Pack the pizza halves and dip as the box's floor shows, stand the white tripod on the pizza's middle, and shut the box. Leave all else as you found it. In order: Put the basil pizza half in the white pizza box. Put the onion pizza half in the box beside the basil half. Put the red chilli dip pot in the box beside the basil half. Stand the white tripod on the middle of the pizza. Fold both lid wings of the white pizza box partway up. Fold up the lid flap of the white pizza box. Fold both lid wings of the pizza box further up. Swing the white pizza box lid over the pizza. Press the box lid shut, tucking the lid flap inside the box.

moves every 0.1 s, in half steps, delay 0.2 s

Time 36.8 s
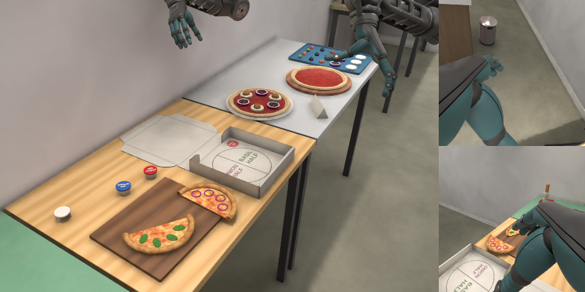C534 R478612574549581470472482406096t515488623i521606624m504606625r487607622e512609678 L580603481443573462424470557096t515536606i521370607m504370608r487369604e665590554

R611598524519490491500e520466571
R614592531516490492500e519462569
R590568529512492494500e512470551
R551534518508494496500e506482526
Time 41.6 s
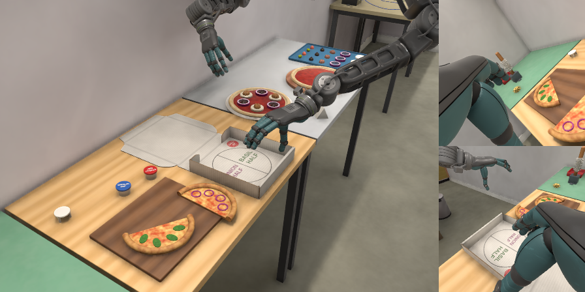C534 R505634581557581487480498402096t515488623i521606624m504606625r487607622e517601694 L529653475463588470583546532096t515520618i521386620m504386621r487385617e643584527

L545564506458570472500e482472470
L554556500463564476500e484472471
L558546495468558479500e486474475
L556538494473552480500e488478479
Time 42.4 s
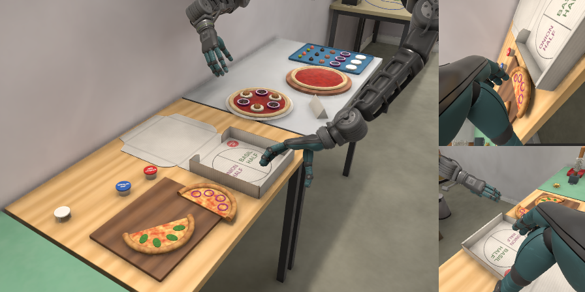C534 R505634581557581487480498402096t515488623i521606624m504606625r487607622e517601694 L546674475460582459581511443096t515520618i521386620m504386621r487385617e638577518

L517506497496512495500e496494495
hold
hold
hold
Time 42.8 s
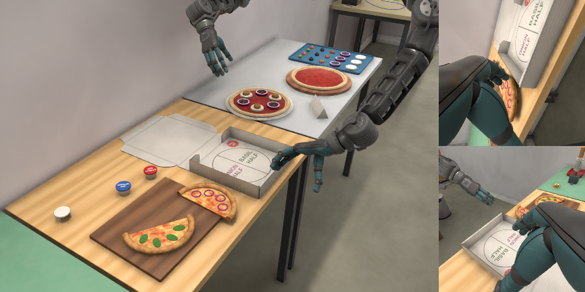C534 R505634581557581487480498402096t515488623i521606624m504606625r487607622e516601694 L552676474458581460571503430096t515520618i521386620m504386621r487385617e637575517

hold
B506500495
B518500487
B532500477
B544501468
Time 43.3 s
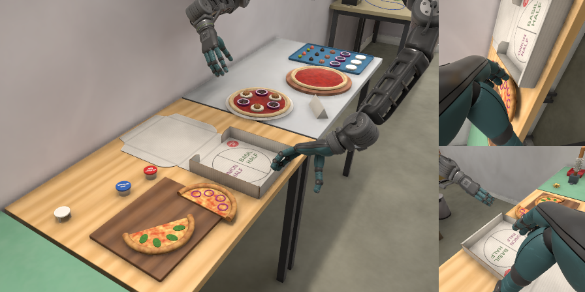C534 R504634581557581487480499402096t515488623i521606624m504606625r487607622e516601692 L551677474458582461571503429096t515520618i521386620m504386621r487385617e634575514

B554502460
B563504454
B568506450
B570508448
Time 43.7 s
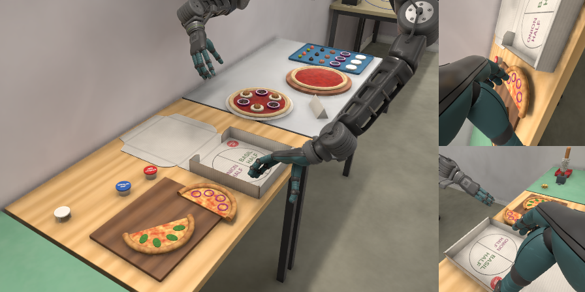C534 R491634572556581482471498404096t515488623i521606624m504606625r487607622e513601680 L528676460454582465564503423096t515520618i521386620m504386621r487385617e612575490

B568510449
B564513452
B557514456
B548513463
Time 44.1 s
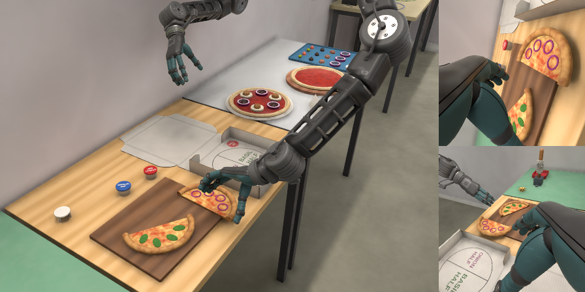C534 R471634558552581474457498410096t515488623i521606624m504606625r487607622e509601662 L491676442450582472552503415096t515520618i521386620m504386621r487385617e580575460

B537511471
B525508480
B512504490
hold
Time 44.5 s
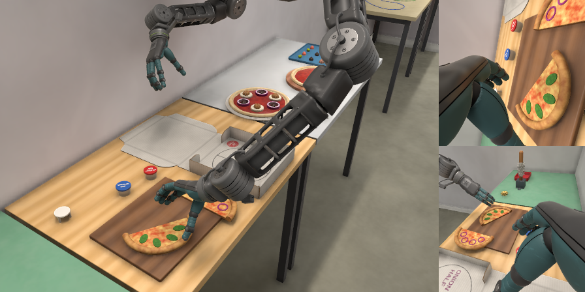C534 R458634548550581469449498414096t515488623i521606624m504606625r487607622e507601650 L468676432447582477544503410096t515520618i521386620m504386621r487385617e560575443

hold
hold
hold
hold
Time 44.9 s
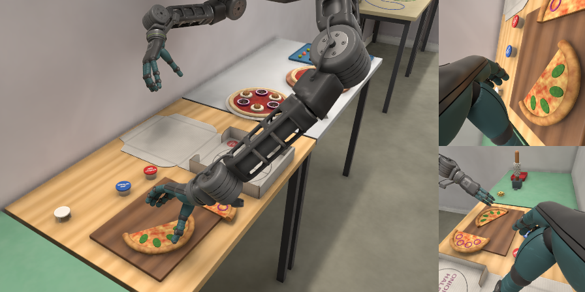C534 R458634548549581469448498415096t515488623i521606624m504606625r487607622e507601650 L466676431447582477543503410096t515520618i521386620m504386621r487385617e559575442

hold
L493520512t500499500m500501500r500501501
L485542524
L478566536500498500500
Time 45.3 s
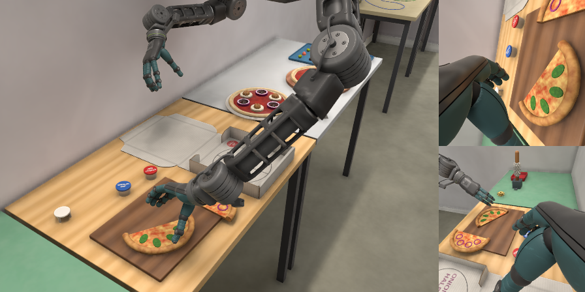C534 R458634548549581468448498415096t515488623i521606624m504606625r487607622e507601650 L466677431447582477543503410096t515520618i521386620m504386621r487385617e559575443

L480574535
L486570522497498500500
L495558511
L500546503
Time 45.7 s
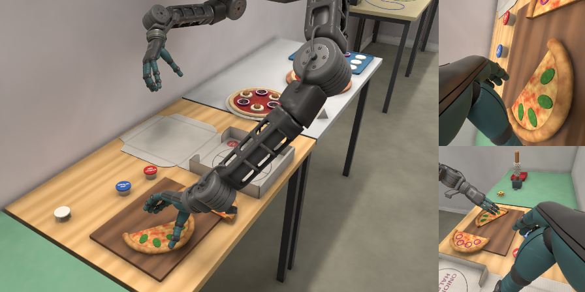C534 R458634548549581469448498415096t515488623i521606624m504606625r487607622e507601650 L462691438447581476544502410096t515519619i521386620m504387621r487386618e551585451

L502536501
L500522500
hold
Li500501500
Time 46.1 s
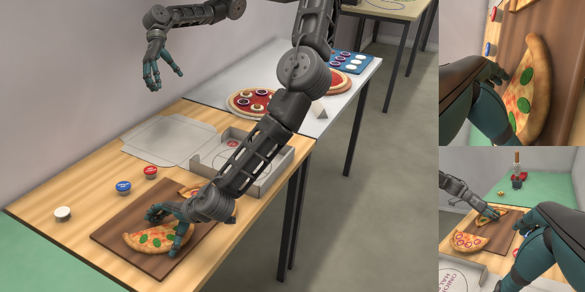C534 R458634548549581468448498415096t515488623i521606624m504606625r487607622e507601650 L462698438447581476544502410096t515519619i521386620m504387621r487386618e545591458

L500500500
Li501502501
Lt500499500i501503501
Lt500495502i500505502m500502501r500505503
Lt500492503i500506503m500503501
Li500505502
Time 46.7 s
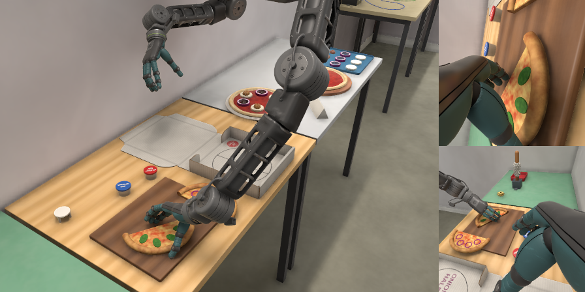C534 R458634548549581468448498415096t515488623i521606624m504606625r487607622e507601650 L462698438447581476544502410096t515519619i521387620m504387621r487386618e544591458

Lt501494502i501505502r500503501
Lt501495502i501505502m500502501r500502501
hold
Lt501496501i501505502m500502501r500502501
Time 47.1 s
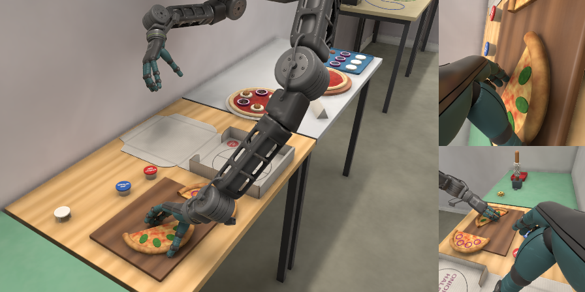C534 R458634548549581468448498415096t515488623i521606624m504606625r487607622e507601650 L462698438447581476544502410096t513512621i520389621m504390623r488392621e545590457

Lt502495502i501506503m500502501r500502500
Lr500502500
Li501506502
Lt502495501i501507502m500502501r500502500
Lt502495501
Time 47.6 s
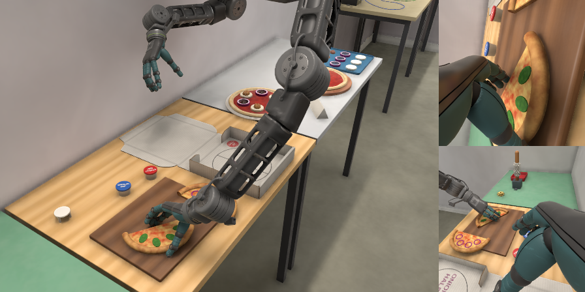C534 R458634548549581468448498415096t515488623i521606624m504606625r487607622e507601650 L462698438447581476544502410096t513511622i520390622m504392624r488395622e545590457

hold
Lt502494502i501510504m500507501r500503500
Lt502489504i501513505m500508501r500508500
hold
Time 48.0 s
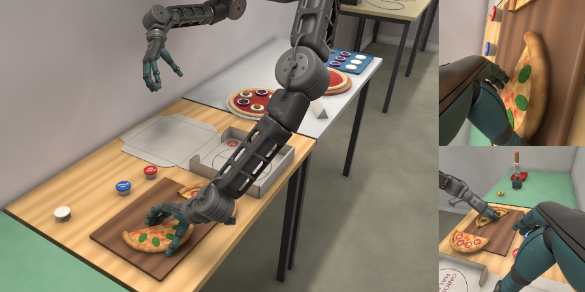C534 R458634548549581468448498415096t515488623i521606624m504606625r487607622e507601650 L461698438447581476544502410096t513509623i520392622m504394624r488397622e545590457

hold
L500478497
L500448500
L505422506500494500500
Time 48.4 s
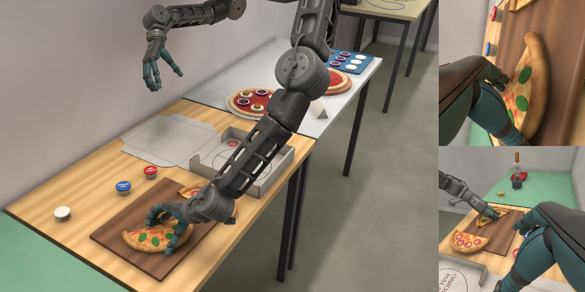C534 R458634548549581468448498415096t515488623i521606624m504606625r487607622e507601650 L461697438447581476544502410095t512507624i520395624m504400625r488404622e546590456

L512414521502488501500
L522432541502478501500
L532458558500468503500
L537484572502462501500
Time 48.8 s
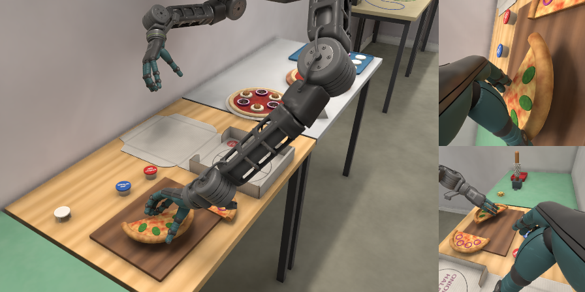C534 R458634548549581468448498415096t515488623i521606624m504606625r487607622e507601650 L463683440448581473549502413090t515505625i521398625m504402625r488404622e561578445

L542496575502460501500
L540500571500458500500
L540500571500458500500
L538500570500458500500
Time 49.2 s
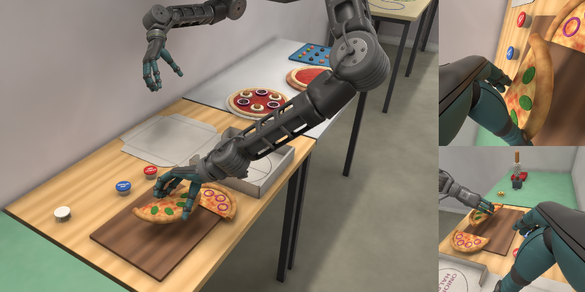C534 R458634548549581468448498415096t515488623i521606624m504606625r487607622e507601650 L471679453457581461570503429089t515504625i521399626m504402625r488404622e575580447

L539500568499460502500
L539502568499460502500t499493501i499505501
L539500568499458502500
L538500570500458500500
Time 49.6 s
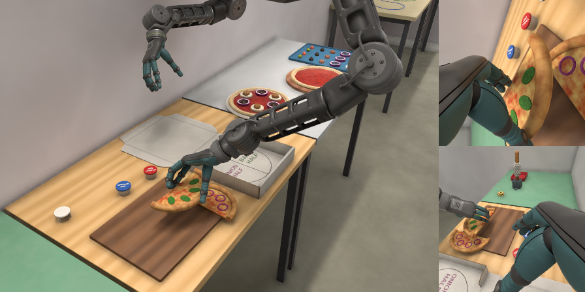C534 R458634548549581468448498415096t515488623i521606624m504606625r487607622e507601650 L480679467470581450588503452088t515504625i521399626m504402625r488404622e586589458

L539500568500458500500t500493501i500507501m500502500r500501500e521536560
L539500568500458500500
L539500568499458502500
L538500570500460500500t500492501i499507501m500501500r500501500
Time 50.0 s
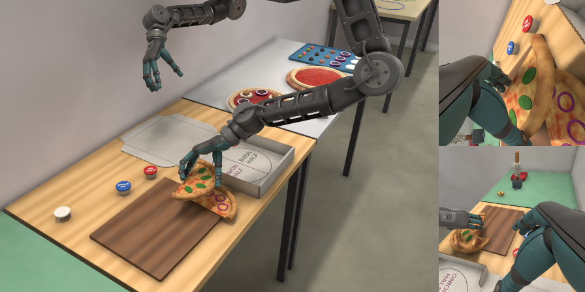C534 R458634548549581468448498415096t515488623i521606624m504606625r487607622e507601650 L488679480486581444598503479086t514503625i521400626m504403625r488405622e591596471

L539500568498460499500
L538500567498458499500r500501500
L539500568500458500500
L539500568500458500500e497524575
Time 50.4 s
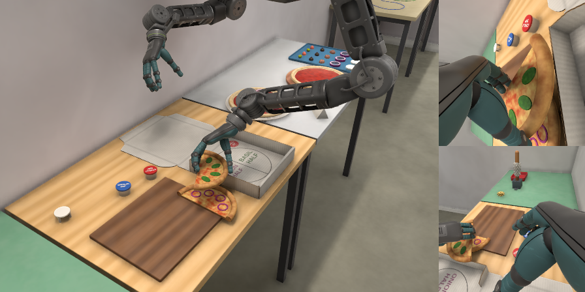C534 R458634548549581468448498415096t515488623i521606624m504606625r487607622e507601650 L497679493502581442600503508085t514502625i521400625m504404625r488406622e594603486

L539500566500460500500
L537500564498460499500
L539500566500458500500
L540500567500458500500
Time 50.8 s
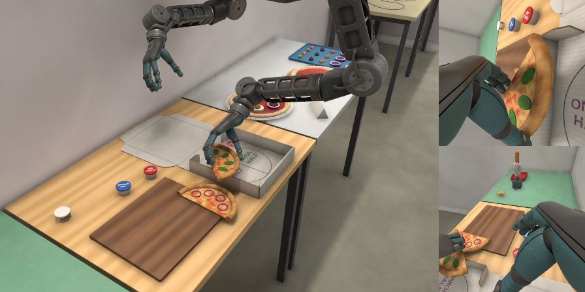C534 R458634548549581468448498415096t515488623i521606624m504606625r487607622e507601650 L505679507518581445593503536084t514501625i521401625m504404625r488406622e593607501

L539500566500458500500
L539502566498460499500
L539500566500460500500
L540500564500460500500
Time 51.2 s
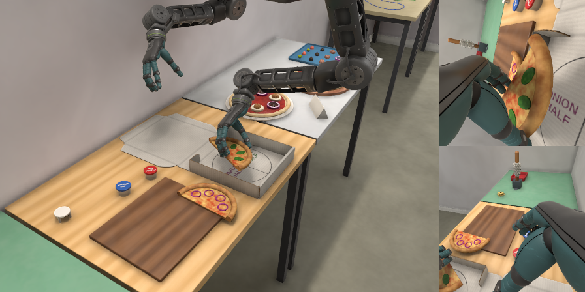C534 R458634548549581468448498415096t515488623i521606624m504606625r487607622e507601650 L514679520534581453579503561084t514501626i521401625m504404625r488406622e592608518

L540500564500458500500i500507501m500501500r500501500
L534508555500464500500
L525520541500474500500
L516524522498486499500t501493501m500501500r500501500
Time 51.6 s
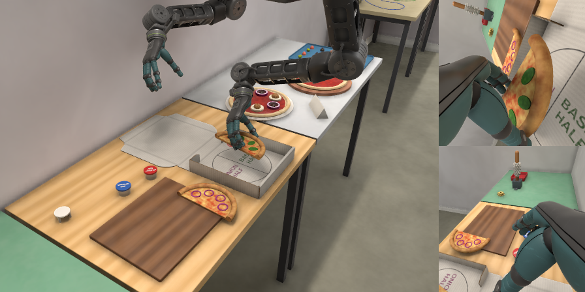C534 R458634548549581468448498415096t515488623i521606624m504606625r487607622e507601650 L522679533546581464559503581083t514501626i521402625m504404625r488407622e590607531

L506514509500494500500
hold
hold
hold
